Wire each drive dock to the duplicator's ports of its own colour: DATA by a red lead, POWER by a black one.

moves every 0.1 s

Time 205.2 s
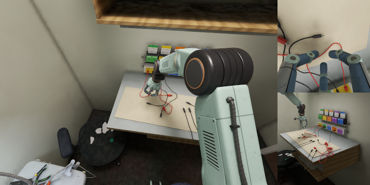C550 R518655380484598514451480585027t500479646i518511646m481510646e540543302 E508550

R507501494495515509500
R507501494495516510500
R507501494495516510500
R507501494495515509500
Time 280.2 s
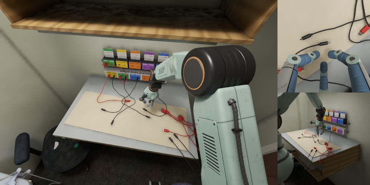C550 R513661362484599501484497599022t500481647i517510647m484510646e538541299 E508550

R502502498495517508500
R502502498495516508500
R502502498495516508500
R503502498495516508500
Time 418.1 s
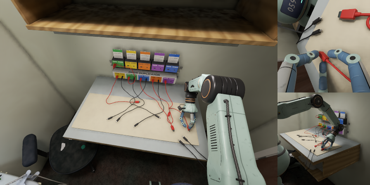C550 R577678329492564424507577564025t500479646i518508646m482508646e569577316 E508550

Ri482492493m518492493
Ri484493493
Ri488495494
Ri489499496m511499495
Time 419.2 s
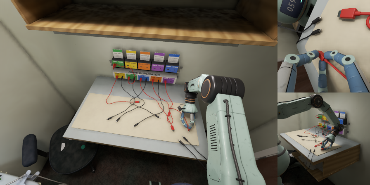C550 R577679329492564424507577564013t500479646i511503645m489503645e569577316 E508550

R500496500
R500492500
R500489500
R500486500
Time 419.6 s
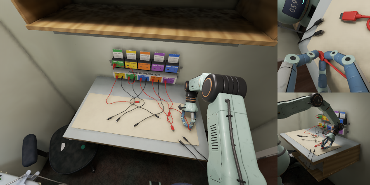C550 R577675329492564424507577564013t500479646i511503645m489503645e569575316 E508550

R500483500
R500482500
R500484500
R500490499
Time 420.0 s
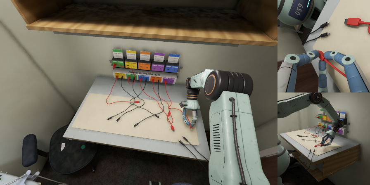C550 R577668329492564424507577564013t500479646i511503645m489503645e568569314 E508550

R500496500
hold
hold
Ri488497495m512497495
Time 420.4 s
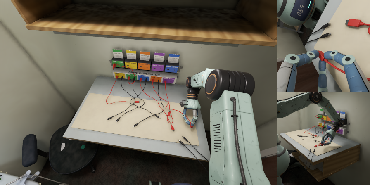C550 R577667329492564424507577564013t500479646i511503645m489503645e568569314 E508550

Ri480493486m520493486
Ri480493487
Ri481495488m520495487
Ri481498489
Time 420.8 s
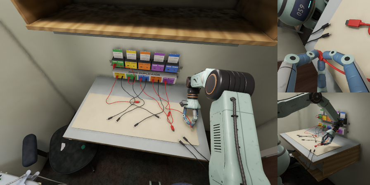C550 R577667329492564424507577564013t500478647i510500644m489499643e568569314 E508550

Rt500502500m520498489
Rt500503500
hold
hold
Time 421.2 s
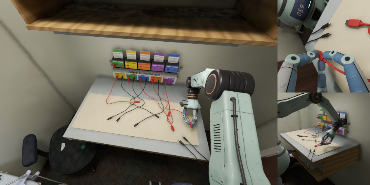C550 R577667329492564424507577564012t500479647i511500644m489500643e568569314 E508550

hold
R493497501501508500500
R487493502502516500500
R486492502502518500500
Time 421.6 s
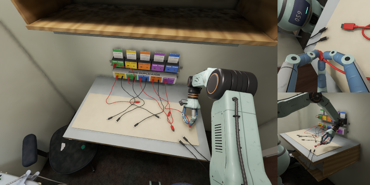C550 R574666329484565426514576564012t500480647i511500644m489500644e570567313 E508550

R485492502502519500500
R485492502502519500500
R485491502502519500500
R487491503502519500500
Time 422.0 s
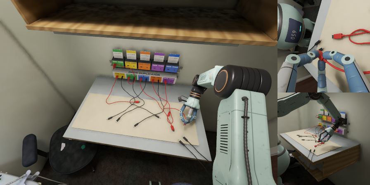C550 R567663330464567435532574559012t500480647i511500644m489500644e572561310 E508550

R487491503501519500500
R487491504501520499500
R487491505501520499500
R488491504501519499500
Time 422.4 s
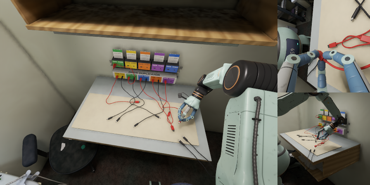C550 R561659333448569449549572549012t500480647i511500644m489500644e574555306 E508550

R488491505501519499500
R488490505501519499500
R489491505500518499500
R489490506500519499500
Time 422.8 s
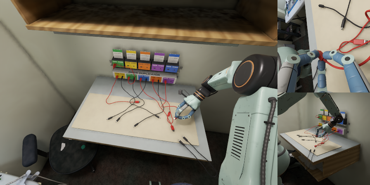C550 R556655335438570466562571534012t500480647i511500644m489500644e574548301 E508550

R489490507500519498500
R490490506500519498500
R490490507499519499500
R490490507499519499500
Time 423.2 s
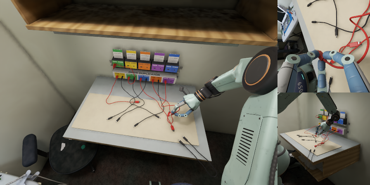C550 R551650339432572484570570513012t500480647i511500644m489500644e573540296 E508550

R490490507499518498500
R489489507499519498500
R489490507499519498500
R489490507499519498500
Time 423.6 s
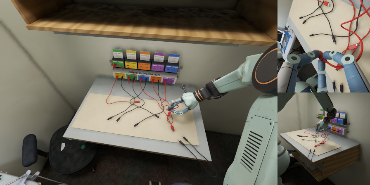C550 R546646342432574502573568492012t500480647i511500644m489500644e570533290 E508550

R489490508499519498500
R489490509499519499500
R490491509499519499500
R490492508498518498500
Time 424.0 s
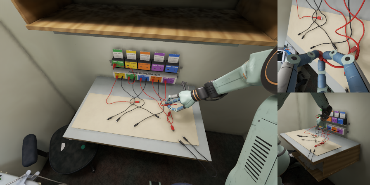C550 R542642347437575519569566470012t500480647i511500644m489500644e565527284 E508550

R491493508498518498500
R492494509499519498500
R492494509499519498500
R491494509499519497500
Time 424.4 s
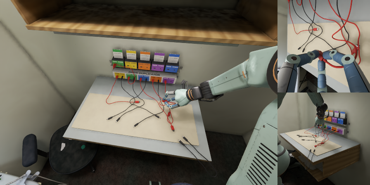C550 R539640351447578533560563450012t500480647i511500644m489500644e560522278 E508550

R491494510499519497500
R492494511500519497500
R492496512500518496500
R491496513501518495500
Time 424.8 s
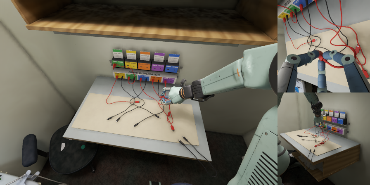C550 R536638356462580545546559434012t500480647i511500644m489500644e554519274 E508550

R490495515502517493500
R490495517503516490500
R490496519504513488500
R489496519505508485500
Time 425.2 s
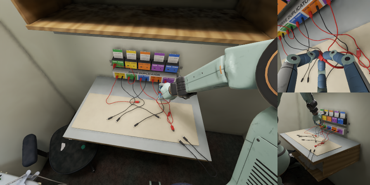C550 R532636363485582555538556426012t500480647i511500644m489500644e548518273 E508550

R489496519506505483500
R489495520506504482500
R489495520507503481500
R490496518507502481500
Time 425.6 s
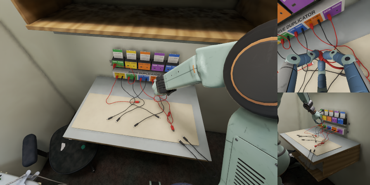C550 R528634371509578561547551428012t500480647i511500644m489500644e540521277 E508550

R490497518507502482500
R491497517506503482500
R491498516506503482500
R492498516507502481500
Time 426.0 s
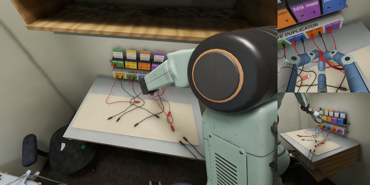C550 R526633378529569566556544430012t500480647i511500644m489500644e530527283 E508550

R493499516507502482500
R494500516506503482500
R495501515506503482500
R495501514506502482500
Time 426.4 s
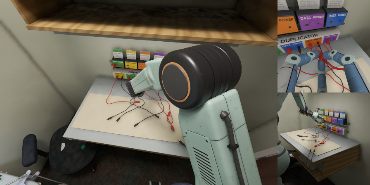C550 R523632386550550570565532431012t500480647i511500644m489500644e521537291 E508550

R496501514506502481500
R497501514506503481500
R498502514506503482500
R498503513506503482500
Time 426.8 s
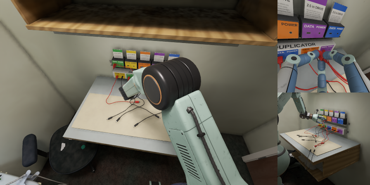C550 R523632392564528571569518430012t500480647i510500644m489500644e514550298 E508550

R499503513506504481500
R499503513506505482500
R500503514506505483500
R502504518506504486500
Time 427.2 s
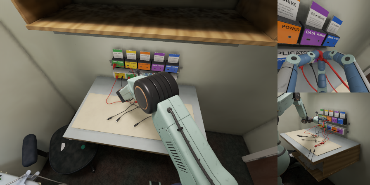C550 R523632398574504567567505426012t500480647i510500644m489500644e509567306 E508550

R503505522504503490500
R504505524502501495500
R504504523501500498500
R502502514
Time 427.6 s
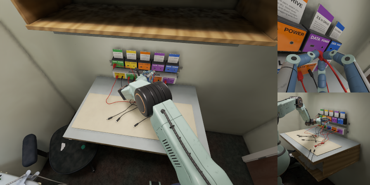C550 R524634408576494565565502424012t500480647i510500644m489500644e509580310 E508550

hold
hold
hold
hold
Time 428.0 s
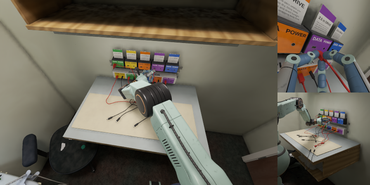C550 R524634409575494565566502425012t500480647i510500644m489500644e509581311 E508550

hold
hold
hold
hold
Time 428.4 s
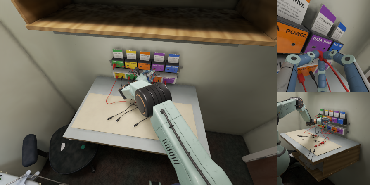C550 R524634409575494565566502425012t500480647i510500644m489500644e509581311 E508550

hold
hold
R501500501
R502501505500499500500
R503501508
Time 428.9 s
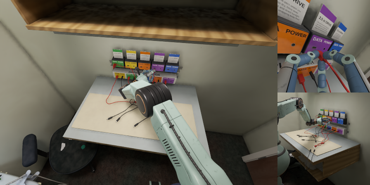C550 R524634409575494566566502425012t500480647i510500644m489500644e510581311 E508550

R503500505500499500500
R501500502
hold
hold
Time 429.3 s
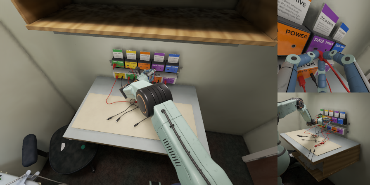C550 R525635411574494567567502426012t500480647i510500644m489500644e510582311 E508550

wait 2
R500499501
hold
R500500502
R500500503
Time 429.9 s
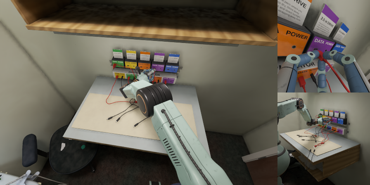C550 R525634412574494567567502426012t500480647i510500644m489500644e510582312 E508550

R500500503
R501500503
R501500503
R501500504
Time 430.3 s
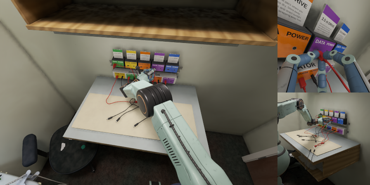C550 R525634413574494566567502425012t500480647i511501644m490501644e511583312 E508550

R501500505
R501500506
R501500506500499500500
R502501507
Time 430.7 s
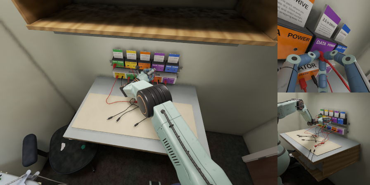C550 R525634414574494567567502426011t500481647i511502644m490502644e511584313 E508550

R502500507t500498500
Rt500496500
Rt500495500
Rt500499500
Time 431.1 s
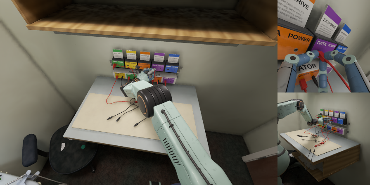C550 R525634415574494567567502426014t500478647i511503644m490503644e511585313 E508550

hold
Rt500502500
R502500505501498504500
R502500505501497507500
R502500506501496505500
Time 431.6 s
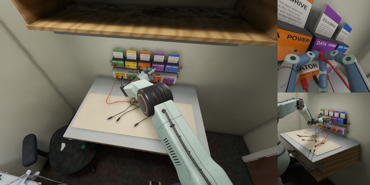C550 R525634415573497568568506427013t500479647i511503644m490503644e511582312 E508550

R502500506500497501500
R502502506499501493500
R501502507498504487500
R500502507498505489500
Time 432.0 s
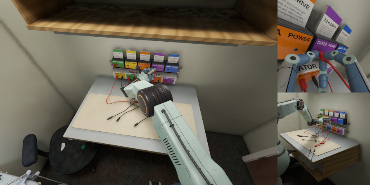C550 R525635415573492567568500426013t500479647i511504644m490504644e511586313 E508550

R500500507500503497500
R502499507501498506500
R504499507502493511500
R504499507501495506500
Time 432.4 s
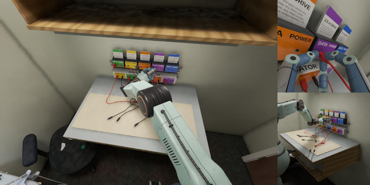C550 R525634415573495568568504427013t500479647i511505644m490505644e511584313 E508550

R503500508499500498500
R501501509499502497500
R501501508500501499500
hold
